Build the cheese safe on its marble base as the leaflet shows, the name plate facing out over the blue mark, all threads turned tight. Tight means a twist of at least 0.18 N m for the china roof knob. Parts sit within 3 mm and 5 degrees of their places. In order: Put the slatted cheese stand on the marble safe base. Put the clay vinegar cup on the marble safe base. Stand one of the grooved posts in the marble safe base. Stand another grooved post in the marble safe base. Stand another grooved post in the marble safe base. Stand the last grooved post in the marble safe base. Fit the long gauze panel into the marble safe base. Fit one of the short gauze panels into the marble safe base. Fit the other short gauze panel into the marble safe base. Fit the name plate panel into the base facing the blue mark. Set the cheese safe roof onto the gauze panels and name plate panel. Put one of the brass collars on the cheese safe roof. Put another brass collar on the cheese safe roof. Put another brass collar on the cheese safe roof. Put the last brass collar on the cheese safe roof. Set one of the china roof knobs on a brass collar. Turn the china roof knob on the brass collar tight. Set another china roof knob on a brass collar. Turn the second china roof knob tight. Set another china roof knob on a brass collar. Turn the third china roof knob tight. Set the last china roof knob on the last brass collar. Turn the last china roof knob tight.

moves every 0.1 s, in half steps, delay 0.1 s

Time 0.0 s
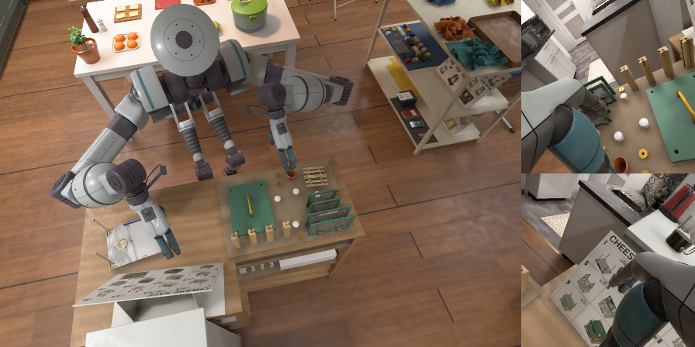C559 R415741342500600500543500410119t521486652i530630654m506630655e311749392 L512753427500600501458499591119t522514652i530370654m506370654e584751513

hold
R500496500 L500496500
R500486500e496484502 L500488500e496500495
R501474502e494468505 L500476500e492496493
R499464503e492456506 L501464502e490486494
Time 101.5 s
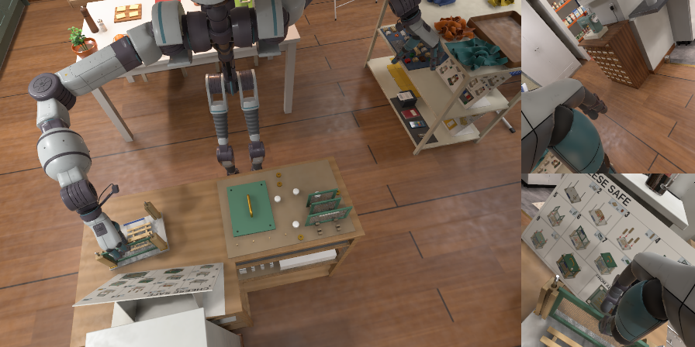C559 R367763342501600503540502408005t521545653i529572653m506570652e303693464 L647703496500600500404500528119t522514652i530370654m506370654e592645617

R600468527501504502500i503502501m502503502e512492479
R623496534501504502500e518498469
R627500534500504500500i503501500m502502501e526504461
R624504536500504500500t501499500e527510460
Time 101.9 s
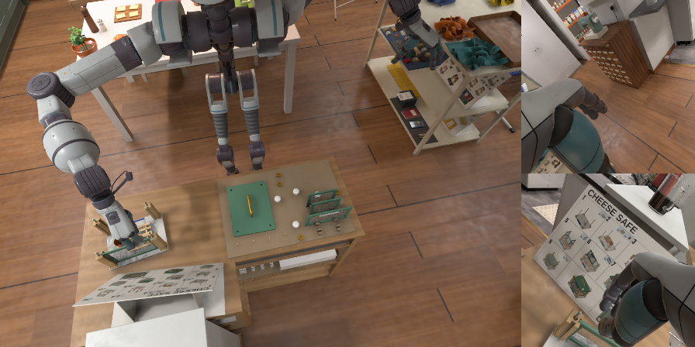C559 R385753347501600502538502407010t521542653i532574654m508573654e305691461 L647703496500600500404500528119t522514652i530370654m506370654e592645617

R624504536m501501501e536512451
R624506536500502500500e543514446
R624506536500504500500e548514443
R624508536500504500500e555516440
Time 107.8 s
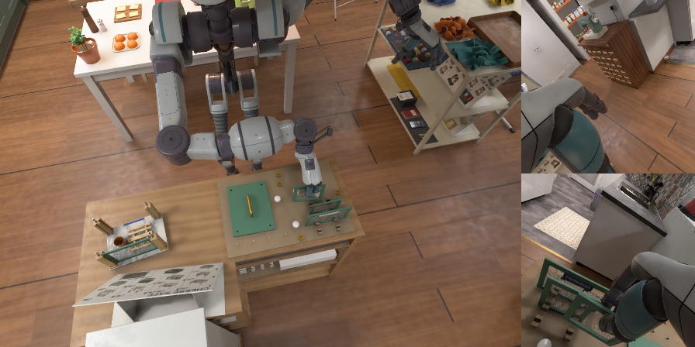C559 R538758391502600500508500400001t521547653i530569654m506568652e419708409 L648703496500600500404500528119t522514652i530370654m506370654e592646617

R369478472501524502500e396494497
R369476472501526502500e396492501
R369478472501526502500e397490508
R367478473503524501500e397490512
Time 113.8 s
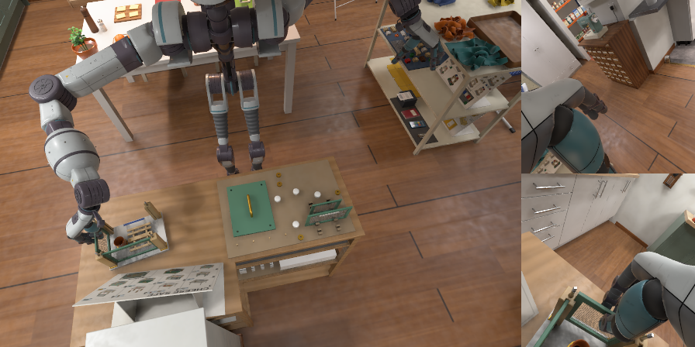C559 R338768350506600498407505463001t521547653i530569654m506568652e305694461 L648703496500600500404500528119t522514652i530370654m506370654e592645617

R500520500
hold
R500504500
hold
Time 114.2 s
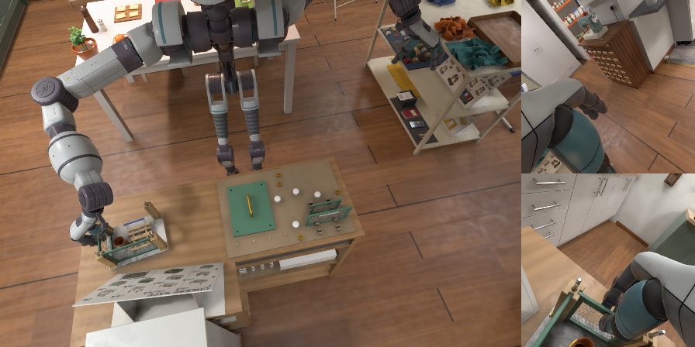C559 R338773350506600498407505463001t521547653i530569654m506568652e305696461 L648703496500600500404500528119t522514652i530370654m506370654e592645617

hold
R500502500t501508498i500496499m500497499
Rt500503499i500499499m500499499
Rt500499500i500501500m500501500
R500496500
R500474500t500499500i500501500m500501500
R502444499t500499500m500501500
R510414502500498500500t500498500i500502500m500502500e495472503
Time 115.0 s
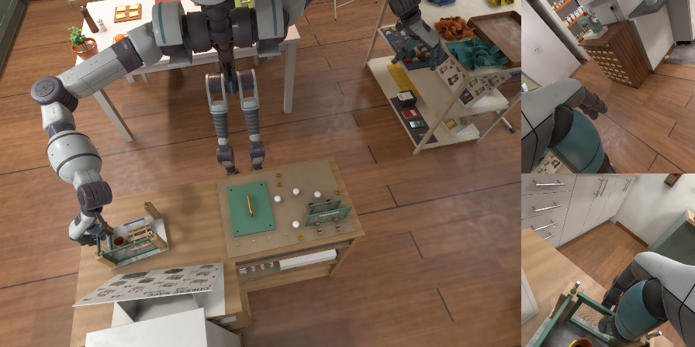C559 R338769350506600498407505463005t521545654i530571654m506570652e305695461 L647703495500600500404500528119t522514652i530370654m506370654e592645617

R529402506500494500500e496468500
R572430512500488500500e506480488
R612474517501480502500t500497499i501501500m501502501e516498474
R633498518499476503500t501498500i503501501m502503502e525506464
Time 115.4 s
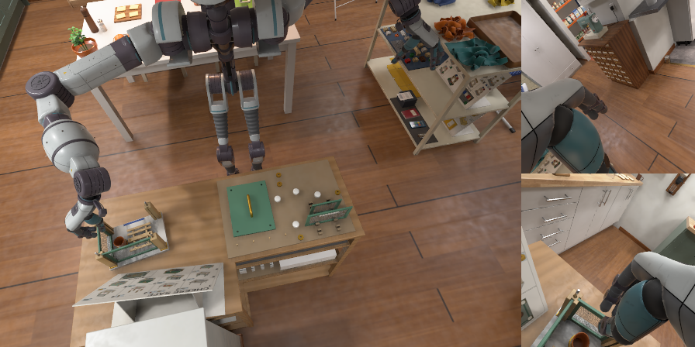C559 R348753352506600498410505457008t521543654i530573654m506572652e304690461 L647703496500600500404500528119t522514652i530370654m506370654e592645616

R637504521501476502500m503502502e529510459
R635500521501476502500i502501500e534508455
R635500521500474500500i501501500e539508452
R633500522500474500500e545508447
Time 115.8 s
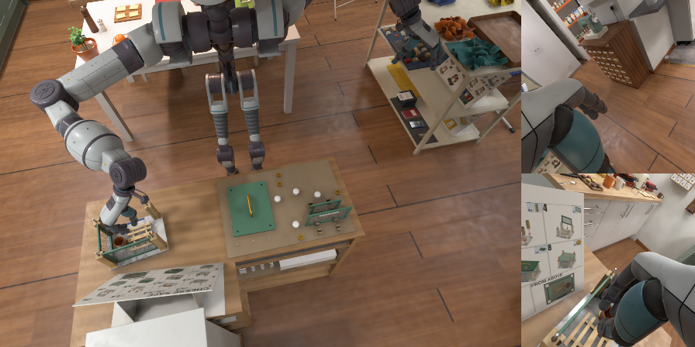C559 R377753356505600498419502441012t521541654i533574654m509574654e310692453 L648703496500600500404500528119t522514652i530370654m506370654e592645616

R633500522500476500500m500501500e549510445
R635506521501476502500e556514442
R636506519500476500500e562514441
R634508520500476500500e567512441
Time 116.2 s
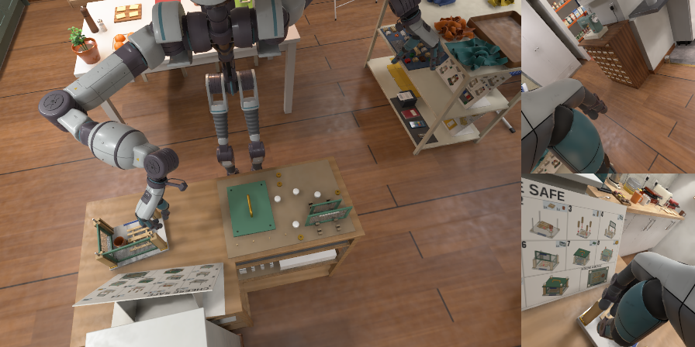C559 R406753361504600498431501428013t522541654i533575655m509575654e321694441 L647703496500600500404500528119t522514652i530370654m506370654e592646616

R633510522500476500500e572514443
R633508522500476500500e577512443
R633510522500476500500e582512445
R633512522501476502500e587514447
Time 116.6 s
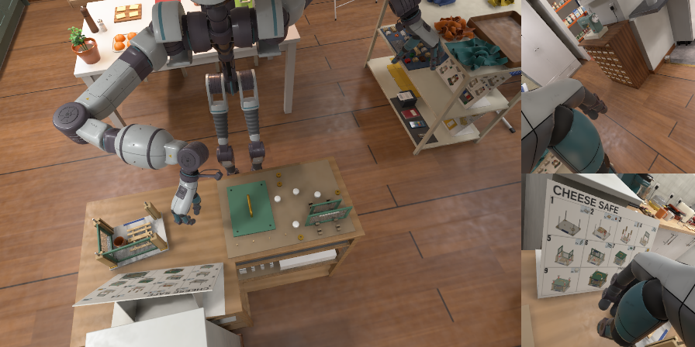C559 R434755365503600499445501417013t522541654i533575655m509575654e336696428 L647703496500600500404500528119t522514652i530370654m506370654e592645616

R634506520500474500500e594510450
R634508520500474500500e594510455
R633508522500476500500e597510457
R633508522500476500500e602508462
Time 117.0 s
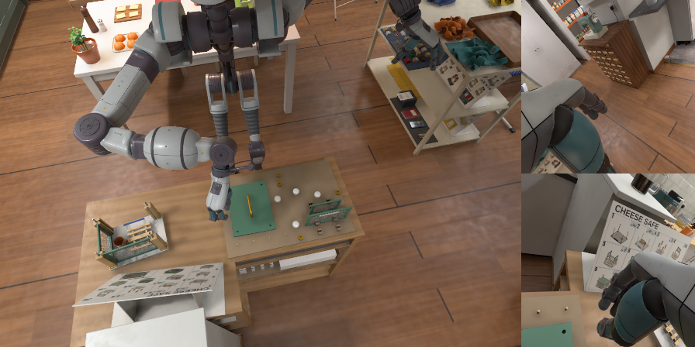C559 R463757370502600500461501408013t522541654i533575655m509575654e356699417 L648703496500600500404500528119t522514652i530370654m506370654e592645616

R633510522498476501500e602508466
R635506521497476499500e604506472
R635508521500476500500e605506478
R634506520500476500500e605504483
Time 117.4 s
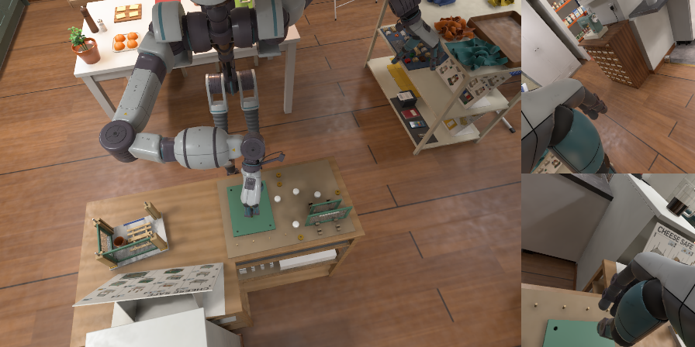C559 R491759374501600500478500403013t522541654i533575655m509575654e378700410 L647703496500600500404500528119t522514652i530370654m506370654e592645616

R633508522500474500500e605504487
R633510522500474500500e606504493
R634508520499476498500e606502498
R632508521499476498500e606502504
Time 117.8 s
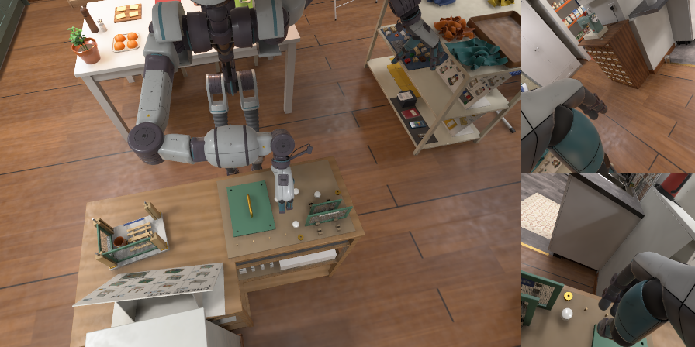C559 R520761379500600501496501400013t522541654i533575655m509575654e402701407 L648703496500600500404500528119t522514652i530370654m506370654e592645616

R630510521499476498500e605504509
R625504520497478499500e600500514
R613508518499480498500e592504516
R587506514499484498500e569502513
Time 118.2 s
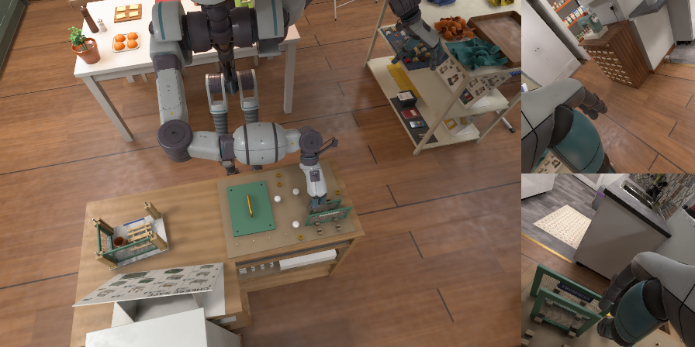C559 R547763384499600501513501401013t522541654i533575655m509575654e425701408 L648703496500600500404500528119t522514652i530370654m506370654e592645616

R559504507499488498500
R527500500
R506500499
hold
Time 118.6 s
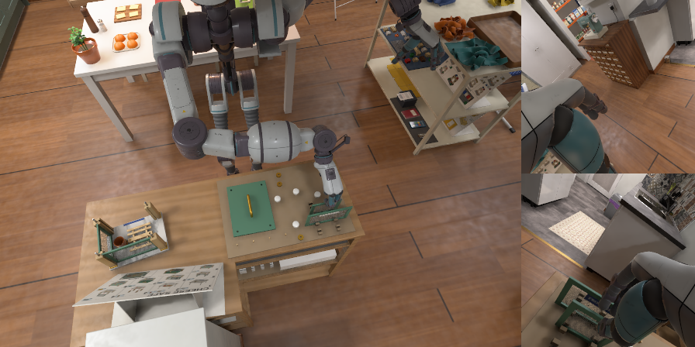C559 R558763385499600501520501402013t522541654i533575655m509575654e437701411 L648703496500600500404500528119t522514652i530370654m506370654e592646616

hold
R499516494
R502532490
R500542491
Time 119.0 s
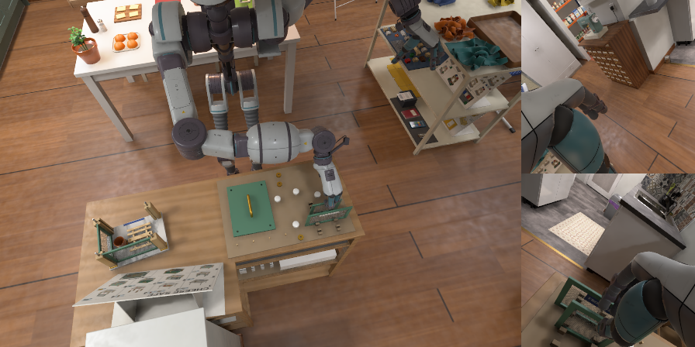C559 R558765384500600500520501402013t522541654i533575655m509575654e436702411 L648703496500600500404500528119t522514652i530370654m506370654e592646617

R500540496499500498500
R499536498
R500528500e499526507
R499518507e499530507
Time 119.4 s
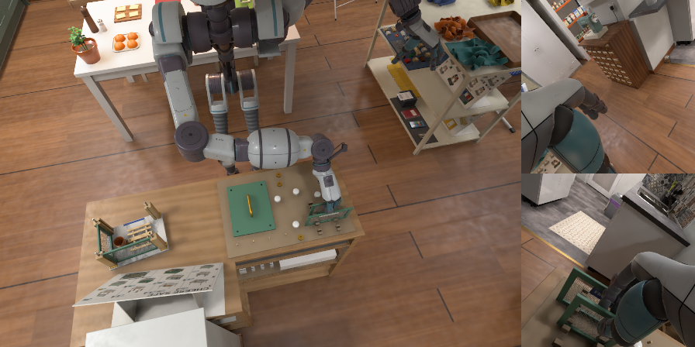C559 R558773383500600500520500402013t522541654i533575655m509575654e437707412 L647703496500600500404500528119t522514652i530370654m506370654e592646616

R499512512e496530506
R497506508e497520504
hold
R500500500
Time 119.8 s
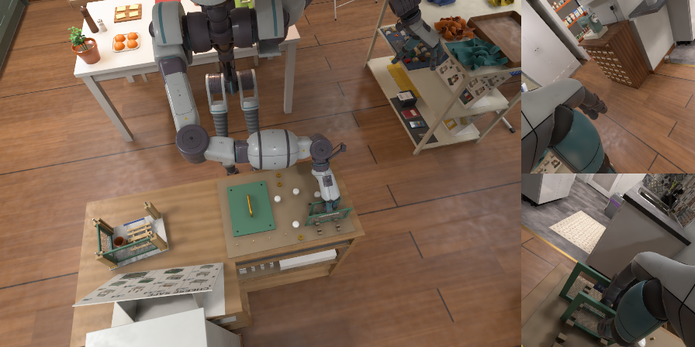C559 R558775385500600500520500402013t522541654i533575655m509575654e436713413 L648703496500600500404500528119t522514652i530370654m506370654e592646617

hold
hold
hold
hold
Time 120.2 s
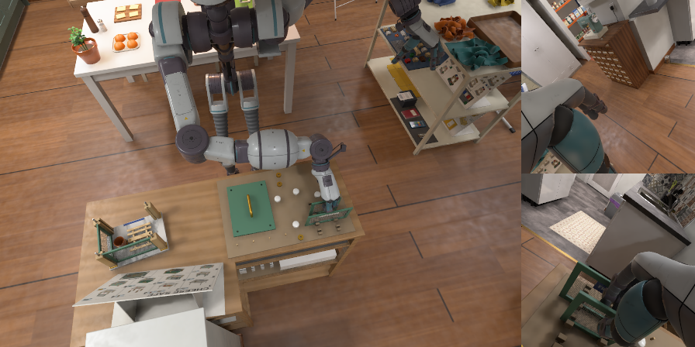C559 R558775385501600500520500402013t522541654i533575655m509575654e436713413 L648703496500600500404500528119t522514652i530370654m506370654e592646617

hold
Rt500506499i498496499m499495498
hold
Rt500506499i498496499
Rt501506499i499496499m499496499
Rt501506499i499496499
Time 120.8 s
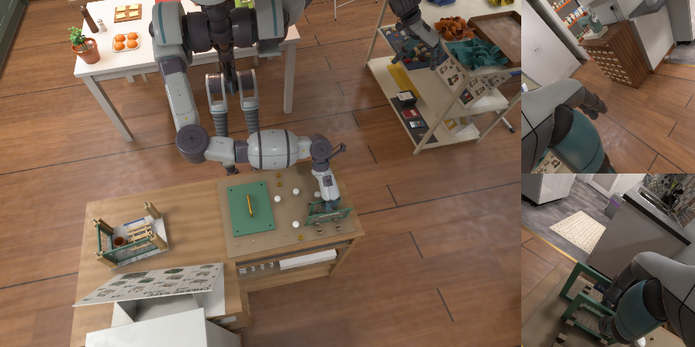C559 R558775385501600500520500402004t522546653i531571654m508571653e436713413 L648703496500600500404500528119t522514652i530370654m506370654e592646617

Rt500507499i499496499
Rt500508498i499495498m499496499
Rt500509497i499494498
Rt501510497m499495498
Rm500495497
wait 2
R500474500
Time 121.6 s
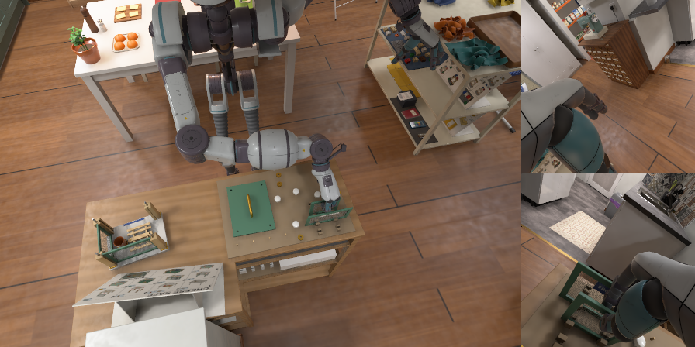C559 R558775385501600500520500402001t521548653i530570654m506569653e436713413 L648703496500600500404500528119t522514652i530370654m506370654e592646617

R496448500
R474426497500506500500e480462485
R446426493500514500500e460462482
R410442488500522500500e432474479
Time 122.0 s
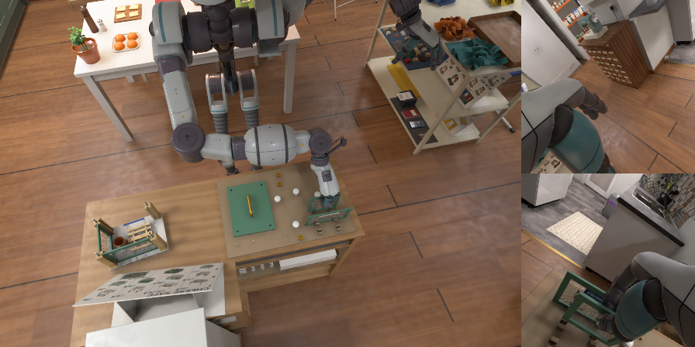C559 R555764385501600500517500401001t521548653i530570654m506569652e434709412 L648703496500600500404500528119t522514652i530370654m506370654e592646617

R383466488502526499500e413492482
R370478485503530501500e404498486
R370476483503530501500e404496491
R370478485501530502500e406496494
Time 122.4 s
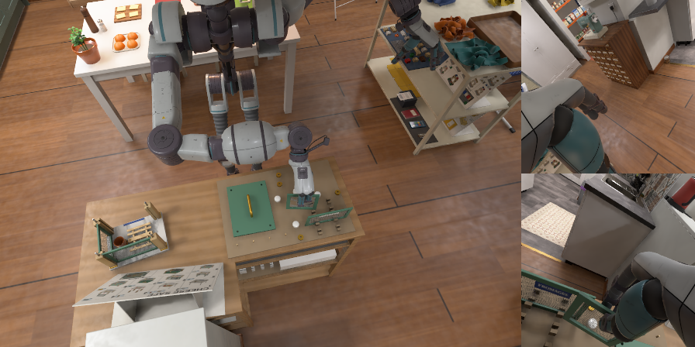C559 R530756382502600500497500400001t521548653i530570654m506569652e416705408 L647703496500600500404500528119t522514652i530370654m506370654e592646617

R370480488501532502500e406498499
R370478488504532503500e408492502
R370476485504530503500e404452500
R370478485501530502500e403402498
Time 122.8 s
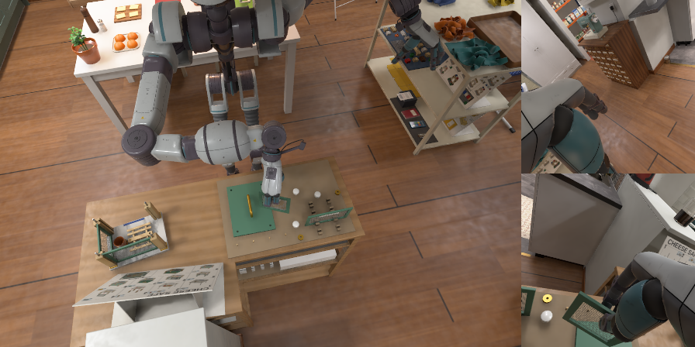C559 R503751379502600500475501403001t521548653i530570654m506569652e395705408 L648703496500600500404500528119t522514652i530370654m506370654e592646617

R369476486501532502500e402394505
R369476486503532501500e405406515
R369476486505530502500e407424523
R369476486504530503500e409426528
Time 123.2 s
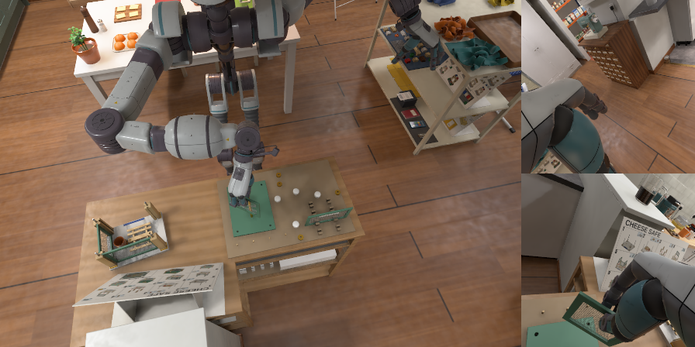C559 R476746376503600500454501411001t521548653i530570654m506569652e374686409 L648703496500600500404500528119t522514652i530370654m506370654e592646617

R369476486503532501500e410448535
R370476485503532501500e410458539
R370476483503530501500e414452544
R369478486503530501500e416462547
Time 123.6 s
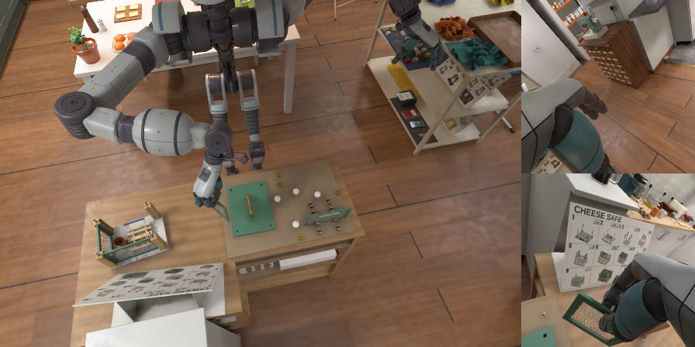C559 R448741373503600500436502423001t521548653i530570654m506569652e355674417 L647703496500600500404500528119t522514652i530370654m506370654e592645617

R370476488503532501500e420478550
R371478487503532501500e422492551
R370476483501530502500e426494554
R369480486501530502500e430502554
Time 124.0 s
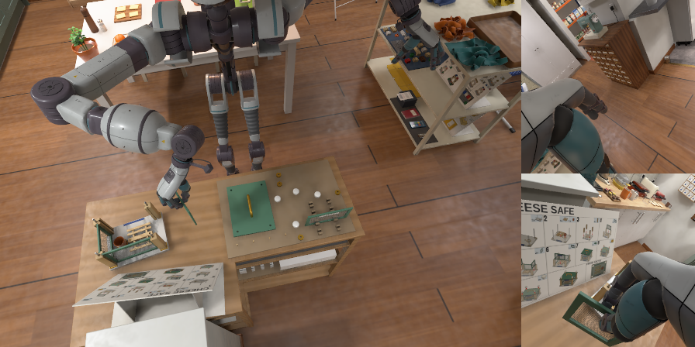C559 R421736370504600501420503440001t521548653i530570654m506569652e337668427 L648703496500600500404500528119t522514652i530370654m506370654e592645617

R373476486501530502500e437500553
R381480489503528501500e443496552
R394482487503526501500
R422496491501518502500
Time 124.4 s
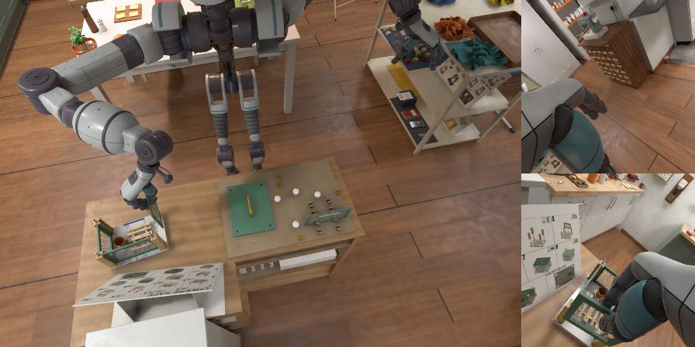C559 R394732367504600501409504458001t521548653i530570654m506569652e322668439 L647703496500600500404500528119t522514652i530370654m506370654e592646617

R451514495501512502500
R479510497
hold
hold
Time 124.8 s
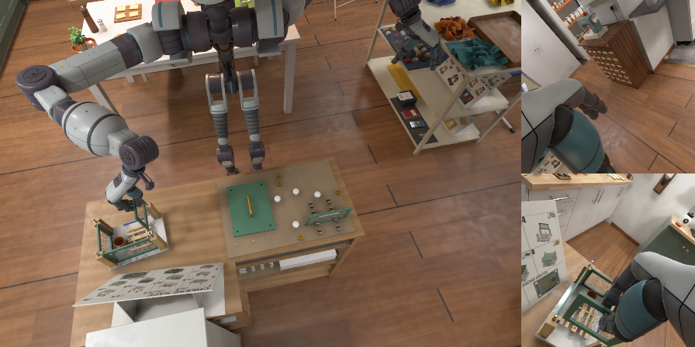C559 R385733366504600502406504465001t521548653i530570654m506569652e317670444 L647703496500600500404500528119t522514652i530370654m506370654e592645617

hold
hold
R502518495503498501500
R502534490505496502500
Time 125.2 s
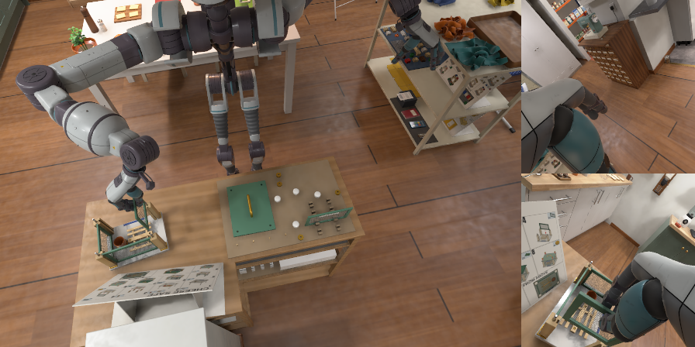C559 R385733366503600502406504465001t521548653i530570654m506569652e317670444 L648703496500600500404500528119t522514652i530370654m506370654e592645617

R502538490507496501500
R499530494e503502496
R499522498
R500514500
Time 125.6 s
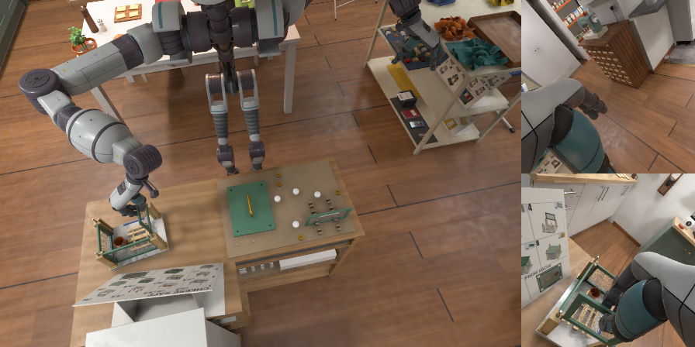C559 R385741365503600506407505463001t521548653i530570654m506569652e319672442 L648703495500600500404500528119t522514652i530370654m506370654e592645617

R502510499
R501510497
R501510497
R501510497
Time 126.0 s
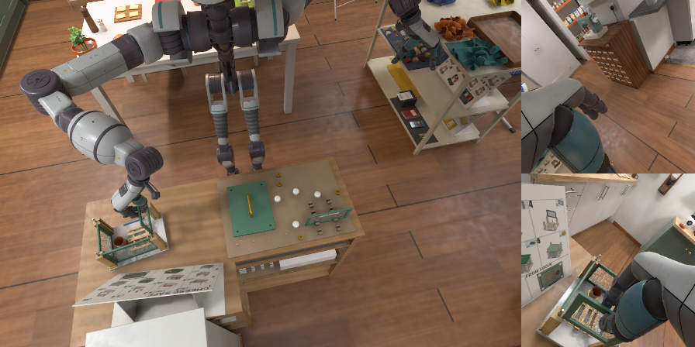C559 R385743365503600505407505463001t521548653i530570654m506569652e319672442 L648703496500600500404500528119t522514652i530370654m506370654e592645617

R501508502497498499500
R499506507495498498500
R496504511492500497500
R494502512491500495500
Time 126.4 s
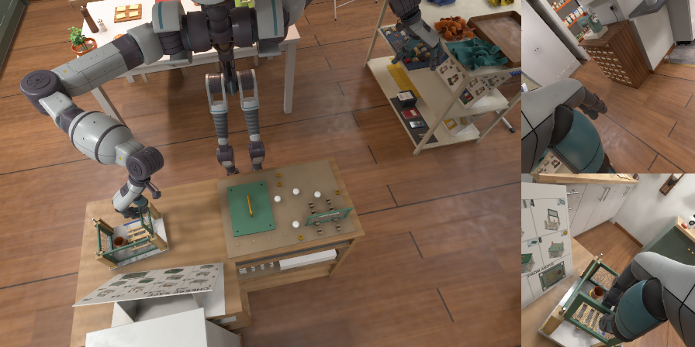C559 R386745365504600503408504462001t521548653i530570654m506569652e319673443 L648703496500600500404500528119t522514652i530370654m506370654e592645617

hold
R499500503
hold
hold
